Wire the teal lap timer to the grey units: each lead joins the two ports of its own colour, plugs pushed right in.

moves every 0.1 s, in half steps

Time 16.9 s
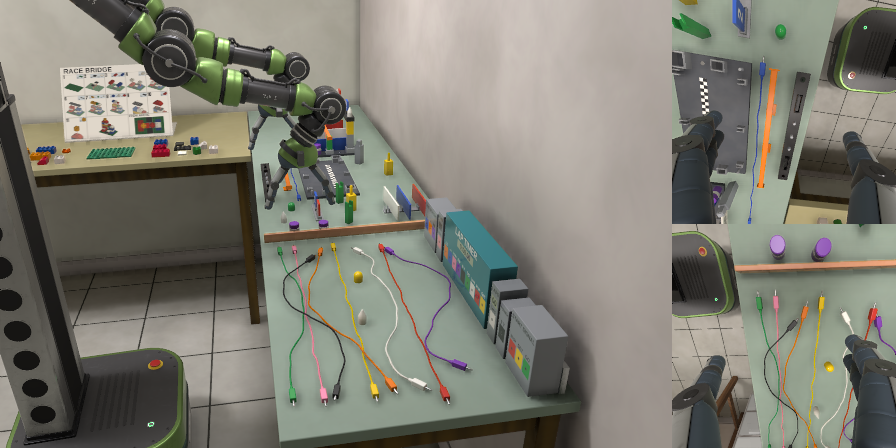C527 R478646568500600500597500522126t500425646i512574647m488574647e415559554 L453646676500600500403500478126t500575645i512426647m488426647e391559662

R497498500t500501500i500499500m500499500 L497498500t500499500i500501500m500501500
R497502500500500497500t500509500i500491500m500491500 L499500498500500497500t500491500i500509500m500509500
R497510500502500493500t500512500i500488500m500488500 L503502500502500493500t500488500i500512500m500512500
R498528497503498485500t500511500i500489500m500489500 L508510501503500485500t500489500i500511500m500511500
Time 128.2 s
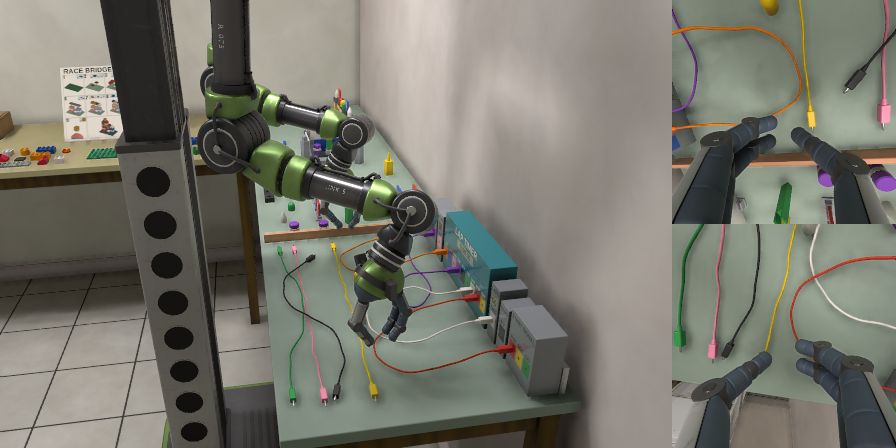C527 R519665464503600504588496548025t500478646i512521647m488520646e455586500 L504667582518598494402518511015t500516646i512484646m488485647e433585610

R474540452495526504500 L456538497506462523500
R478542459495522504500 L466536496506468523500
R482538468495518504500 L475530497505476522500
R487530477497512502500 L483520498504484517500
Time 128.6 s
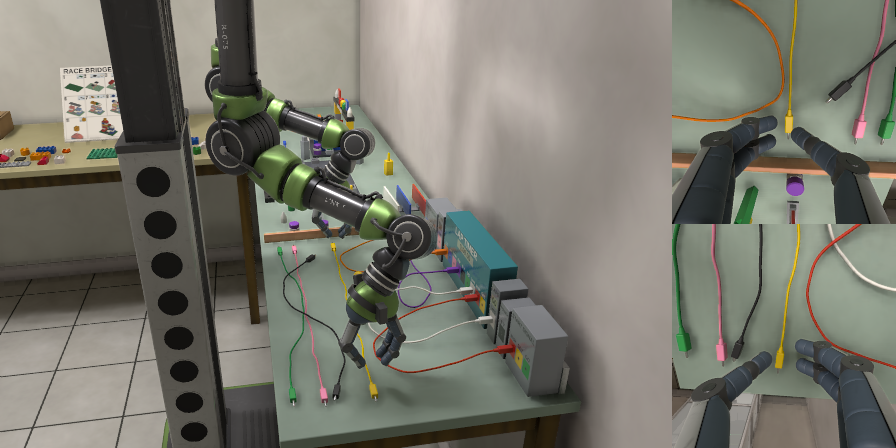C527 R515672457501600501593499535025t500478646i512521647m488520646e459586499 L498673582506600499400506492015t500516646i512484646m488485647e436586609

R493518485 L489512499502490512500
R494510492497504500500
R496504498 L496504501500498503500
hold
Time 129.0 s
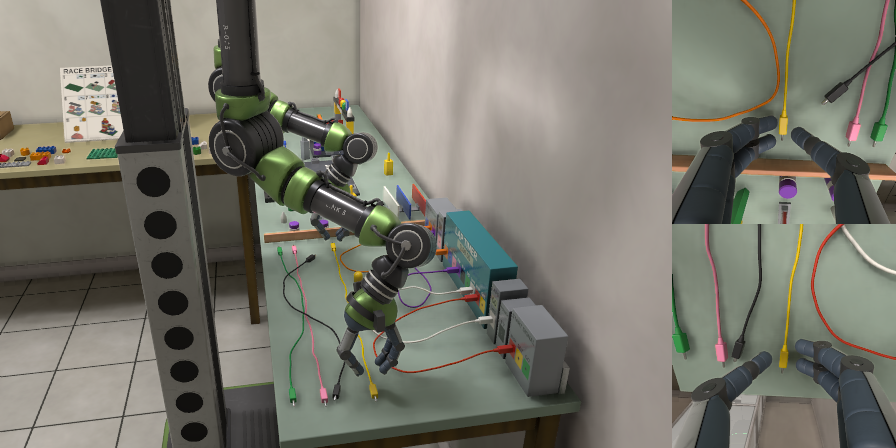C527 R514675455500600500595500532025t500478646i512521647m488520646e461586499 L497675582500600500401500488015t500516646i512484646m488485647e438586608

R498500501500500500500
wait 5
R498498501 L497498500
hold
hold
hold
R499502496500508500500 L498506501t500504500i500496500m500496500
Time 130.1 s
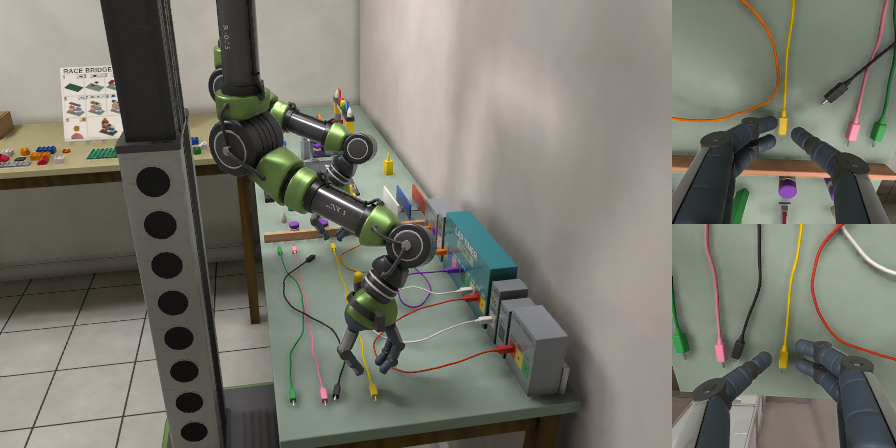C527 R515675455500600500595500532025t500478646i512521647m488520646e461586499 L496675581500600500401500488015t500516646i512484646m488485647e438586608

R500506490500516500500 L497514502t500505500i500495500m500495500
R503512482500528500500 L497524502
R504518476500532500500 L496528501
R504522479500528500500 L496528501
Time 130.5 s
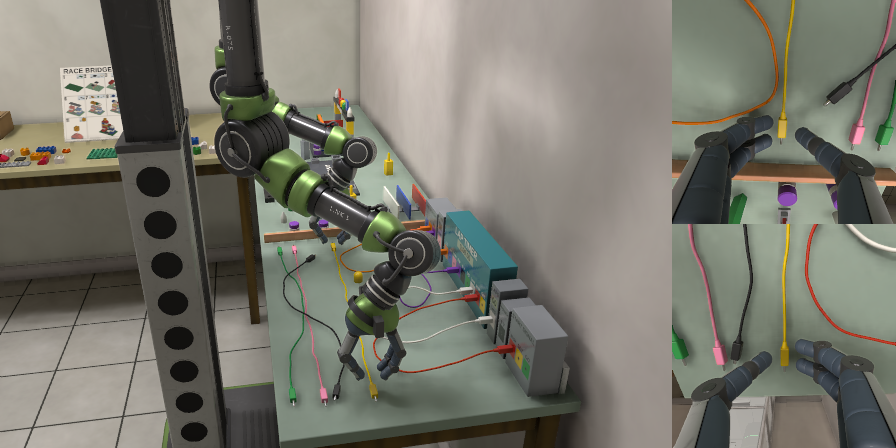C527 R515676453500600500597500523025t500478646i512521647m488520646e464586497 L496677582500600500401500488024t500521646i512480647m488480647e439586608

R501526489502518499500 L496524501
R499526496 L497520502
R497524500 L498516501
R497518500 L498512501500500500500
